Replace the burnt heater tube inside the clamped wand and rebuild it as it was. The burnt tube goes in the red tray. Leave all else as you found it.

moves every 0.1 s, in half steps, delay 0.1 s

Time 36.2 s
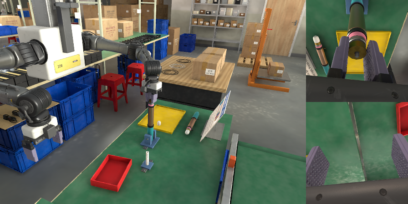C526 R407619395500600500540500591094e329559417 L497623505500600500412500547024e473574583

L500500500500426500507
L500500500500472500500
hold
L500500500500508500500
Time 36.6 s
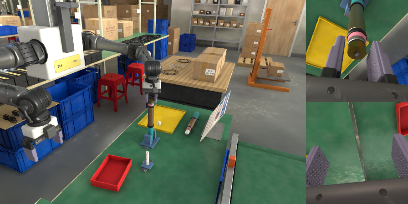C526 R407619396500600500540500591094e329559417 L497623505500600500400500505034e473574583

L500500500500550500500
L500500500500594500500
L500500500500618500500
L500500500500622500500e500496500
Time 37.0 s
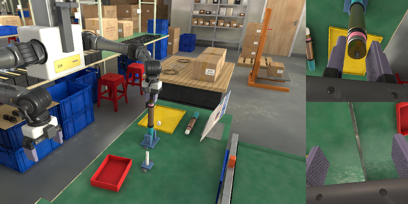C526 R407619396500600500540500591094e329559417 L497623505500600500412500548031e473574583

L500500500500622500500
L500500500500624500500
L500500500500624500500e500496500
L500500500500622500500
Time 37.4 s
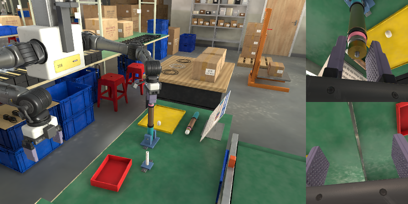C526 R407619395500600500540500591094e329559417 L497623505500600500481500598031e473574583

L501500498500622500500
L500500500500622500500e501492498
L500500500500624500500
L502498501500624500500
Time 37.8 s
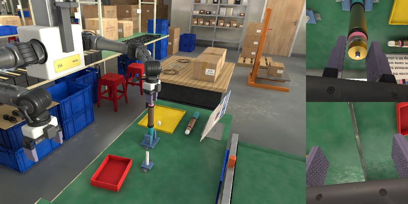C526 R407619395500600500540500591094e329559417 L497623505500600500572500569031e473573583

L500500500500624500500
L500500500500622500500e500496500
L500500500500622500500
L500498500498622499500
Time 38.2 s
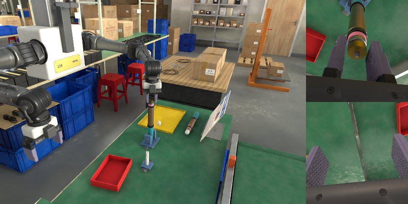C526 R407619395500600500540500591094e329559417 L498623505500600500600500498031e473573583

L500500500500622500500e500496500
L500502500501624498500
L500500500500624500500
L500500500500622500500
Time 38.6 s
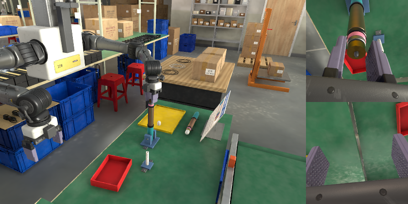C526 R407619396500600500540500591094e329559417 L498623505500600500562500422031e473572583

L500500500500622500500e500494500
L500500500500624500500
L500500500500624500500
L500500500500624500500
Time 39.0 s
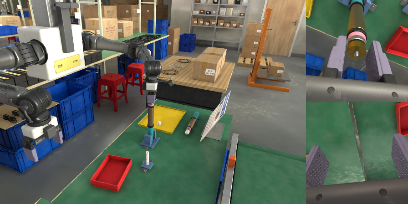C526 R407619396500600500540500591094e329559417 L498623505500600500478500402031e473572583

L500500500500622500500e500494500
L500500500500614500482
L500500500498574499500
L500500500500530500500
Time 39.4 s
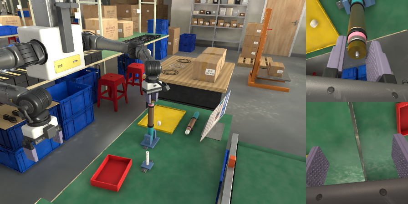C526 R407619395500600500540500591094e329559417 L498623505500600500413500450031e473572583

hold
L498500499500500500500
hold
L500500500500492500500
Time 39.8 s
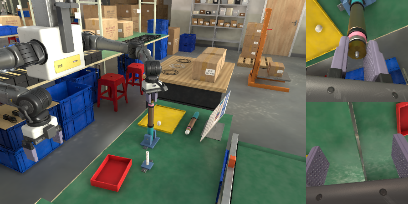C526 R407619396500600500540500591094e329559417 L497623505500600500411500455025e473572583

L500500500500450500500
L500500500500406500500
L500500500500382500500e500500500
L500500500500378500500
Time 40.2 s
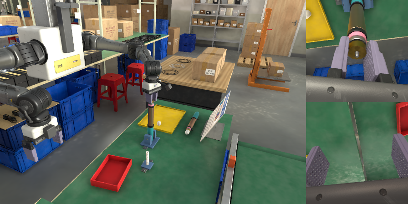C526 R407619396500600500540500591094e329559417 L497623505500600500439500421024e473572583

L500500500500378500500e500494500
L500500500500378500500
L500500500500376500500
L500500500500376500500
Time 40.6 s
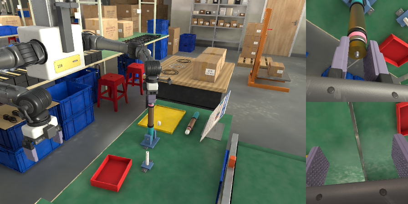C526 R407619395500600500540500591094e329559417 L497623505500600500522500403024e473572583

L500500500500378500500e500500500
L500500500500378500500
L500500500500378500500
L500500500500376500500e500502500
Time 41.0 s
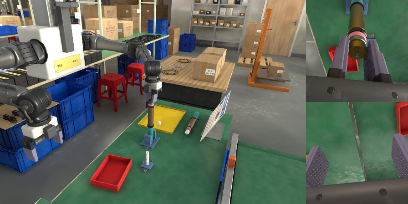C526 R407619396500600500540500591094e329559417 L497623505500600500590500455024e473572583

L500500500500376500500
L500498500500386500500e501494498
L500496500500426500500
L500494500
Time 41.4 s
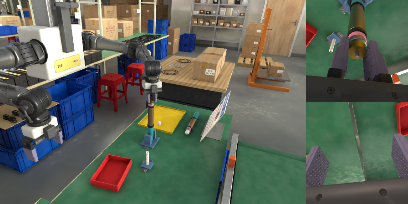C526 R407619395500600500540500591094e329559417 L497623505500600500593500536024e473573583

hold
L500498500
hold
hold
L500482500
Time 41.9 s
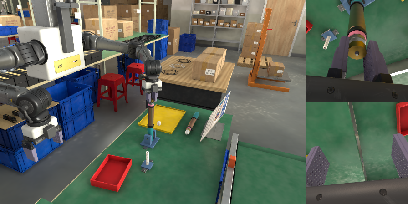C526 R407619396500600500540500591094e329559417 L497622505500600500591500541024e473572583

L500464500
L502448511500504500500
L503448527500512500500
L507464561500526500500
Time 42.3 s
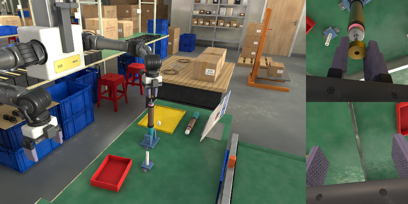C526 R407619395500600500540500591094e329559417 L497615507500600500592500539024e474569584

L508486591500538500500
L509502616500550500500e527500619
L510514626502558501500e518504629
L511540624502564501500e509514623
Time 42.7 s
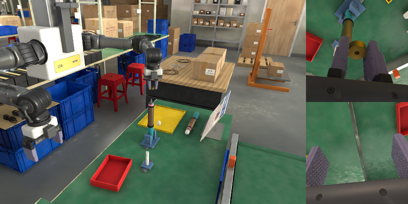C526 R407619396500600500540500591094e329559417 L499612526501600500599499510024e478567602

L509570616502570501500
L505598594502568501500
L504614571500562500500
L504622554500558500500
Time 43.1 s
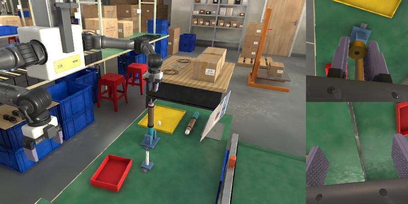C526 R407619396500600500540500591094e329559417 L501628548500600500593500463024e479573625

L506622548500556500500e488550531
L504622547500554500500e487546525
L504620547500554500500e486546524
L502618546500554500500e486550517
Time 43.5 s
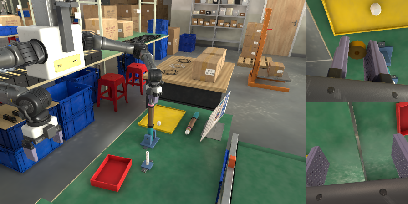C526 R407619395500600500540500591094e329559417 L502653559500600500571500429024e477584632

L503612541498550499500e486546513
L503602531498538499500
L502590521500524500500
L502576508501512498500
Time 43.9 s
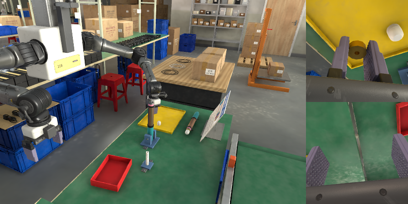C526 R407619396500600500540500591094e329559417 L502676567499600500545500411024e474594635

L501562503
L500540500
L500524500
hold
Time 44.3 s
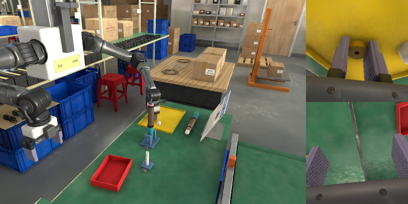C526 R407619395500600500540500591094e329559417 L502688567500600500542500409024e472601632

L500502500
L500502500
hold
L500502500500500500514
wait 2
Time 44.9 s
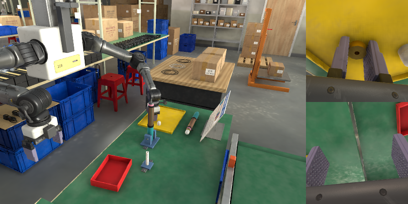C526 R407619396500600500540500591094e329559417 L503688567500600500542500409026e472602631

hold
L500496500
L500482500
L500462500500502500514
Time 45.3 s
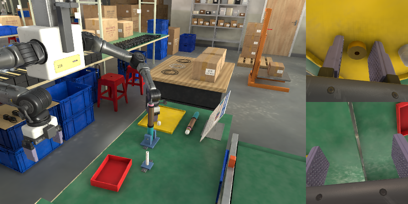C526 R407619395500600500540500591094e329559417 L502688567500600500542500409038e472602631

L501436496501504498500
L497418486502508494500e514452512
L490416466506520485500e516450494
L481420443508534474500e518454474
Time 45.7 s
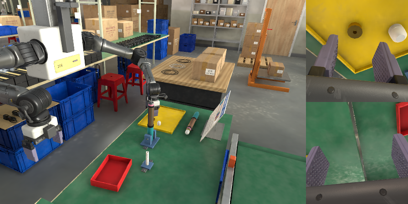C526 R407619396500600500540500591094e329559417 L502674565504600501538500407052e474595634

L473420423508544467500e518458457
L473414413507550461500e518452447
L472414407505550455500
L472416403500548451500
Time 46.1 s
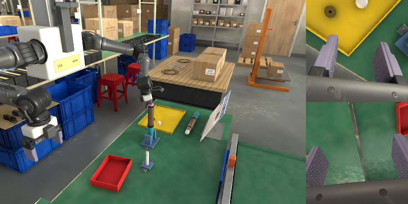C526 R407619395500600500540500591094e329559417 L497657549530595501506500400052e477585627

L468426395496542443500
L467434390491536433500
L465440386484532428500
L470444389480528430500
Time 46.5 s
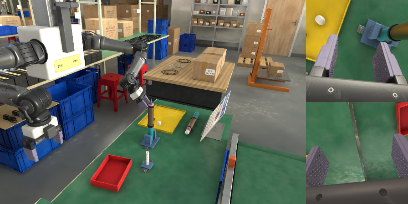C526 R407619396500600500540500591094e329559417 L490641527566573484476500403052e479579611

L493460405483520444500
L521478424486514461500
L546496447492508480500
L559510468
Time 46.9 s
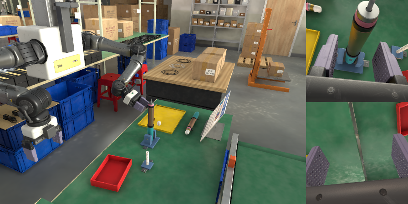C526 R407619395500600500540500591094e329559417 L490634508584543467463500407052e476580595

L557514481
L545512485500500500472e497502491
L526506491e498496492
hold
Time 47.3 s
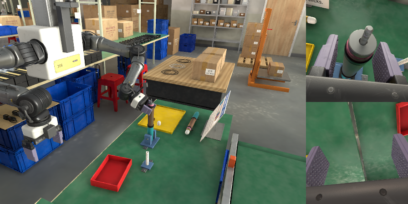C526 R407619395500600500540500591094e329559417 L501636503584542466463500407050e475581591

hold
hold
hold
hold
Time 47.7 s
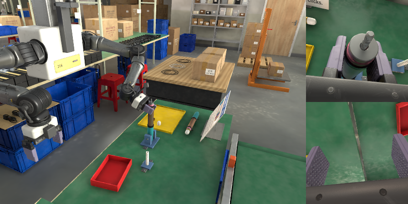C526 R407619396500600500540500591094e329559417 L501636504584542466463500407032e475581592

hold
L499490502500500500504
L499474502
L500446500
L500422500
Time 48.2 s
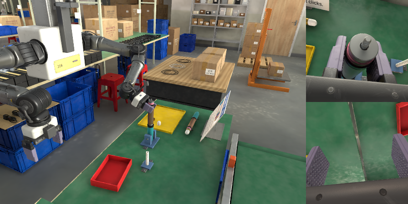C526 R407619395500600500540500591094e329559417 L501633504584542466463500407032e475580592

L500406500
L500396500
L500394500
L501394498e500430510
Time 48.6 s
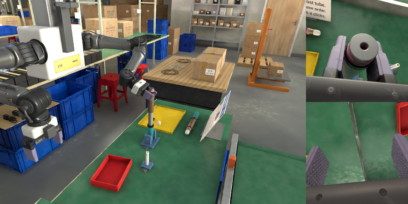C526 R407619396500600500540500591094e329559417 L501613504584542466463500407032e477569595

L501402498
L502412501
L500436500
L500462500
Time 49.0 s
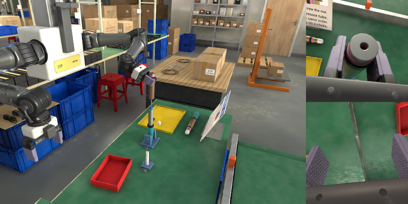C526 R407619396500600500540500591094e329559417 L501594504584542466463500407032e477556597

L500482500
L500494500
hold
hold
L508500510500498500500
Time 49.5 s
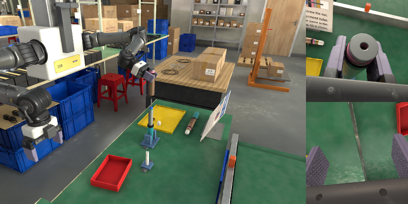C526 R407619396500600500540500591094e329559417 L501590504584542466463500407032e477553598

L517500521
L531500543500496500500
L542502563500494500500
L547512572500494500500
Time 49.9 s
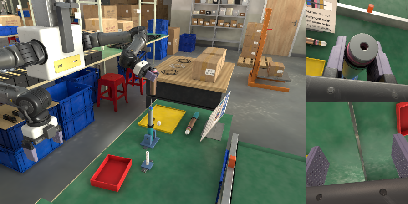C526 R407619395500600500540500591094e329559417 L504590508585542468464500407032e477553602

L546526571500492500500
L539552559500492500500
L530574548500492500500e505536528
L526588540500494500500
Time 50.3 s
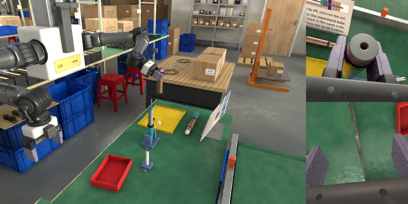C526 R407619396500600500540500591094e329559417 L514596523586542472469500405032e479557615

L522594535500494500500
L522598535500492500500
L522598535500492500500
L520598534500494500500
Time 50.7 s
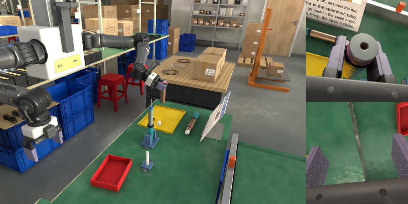C526 R407619396500600500540500591094e329559417 L519615530588542476474500403032e480567618

L520598534500494500500
L520596534500494500500e494550501
L522596532500494500500e493548495
L518590530500494500500
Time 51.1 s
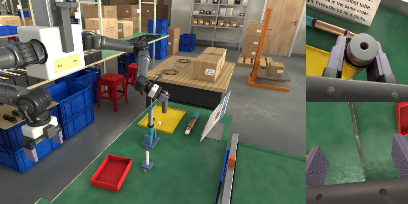C526 R407619396500600500540500591094e329559417 L523636538589542481479500402032e479579619

L516584526
L511576520500496500500
L506572512
L501560503
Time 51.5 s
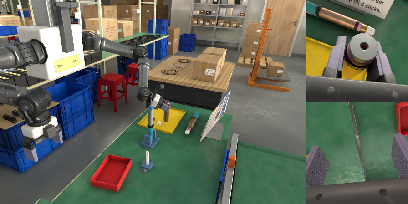C526 R407619396500600500540500591094e329559417 L527654543589542484482500402032e477590618

L500546500
L500530500
L502520501
L500510500
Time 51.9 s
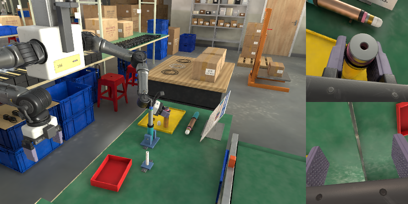C526 R407619395500600500540500591094e329559417 L527664544589542484482500402032e475596616

hold
hold
L498504499501500503517
hold
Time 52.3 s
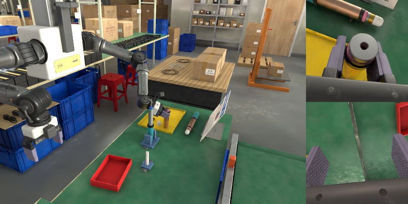C526 R407619396500600500540500591094e329559417 L527665544590542484482500402032e475597615

hold
L497502501
L500498500
hold
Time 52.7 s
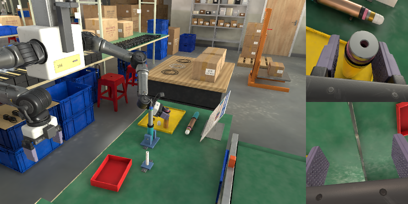C526 R407619395500600500540500591094e329559417 L527666543589543484482500402049e475597615

L500496500
L489488502
L475474505
L458454508e510468524
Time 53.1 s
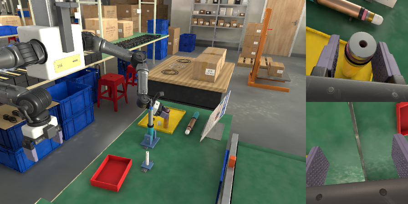C526 R407619395500600500540500591094e329559417 L526664544589543484482500402049e475596616

L445438508500500500497e512460525
L441440493498502499500
L441452473500506500500
L434464444500510500500
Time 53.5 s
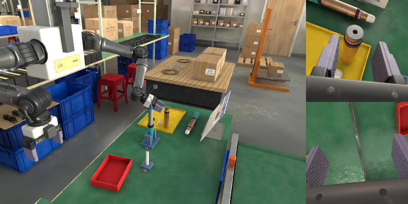C526 R407619396500600500540500591094e329559417 L514653544589542483481500402048e477590621

L428468421500512500500
L423470408500514500500
L422470405500516500500e495496423
L425472409500516500500e493490422
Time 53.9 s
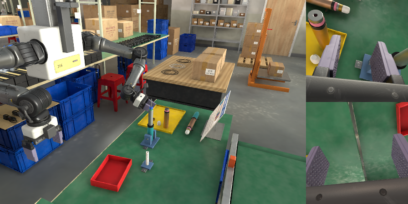C526 R407619395500600500540500591094e329559417 L499646527587543475472500404046e477589611

L436474414500514500500
L470484428500510500500
L510496444500506500500
L542506461
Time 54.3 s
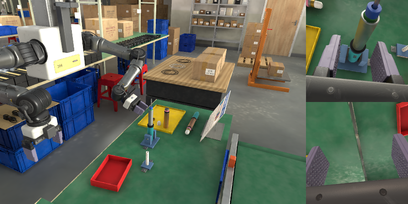C526 R407619395500600500540500591094e329559417 L489642510584543467464500407046e475588597

L555510470
L551512479
L539510486500502500474
L522506493
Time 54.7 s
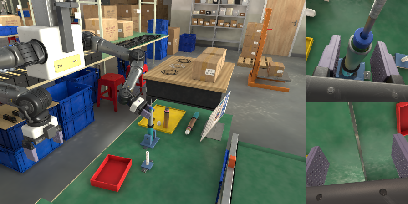C526 R407619395500600500540500591094e329559417 L499644504584543467463500407046e474588592

hold
L500500500
hold
hold
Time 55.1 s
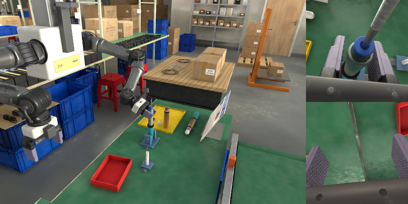C526 R407619396500600500540500591094e329559417 L501644504584543466462500407031e473589592

hold
hold
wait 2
L500484500
L500462500
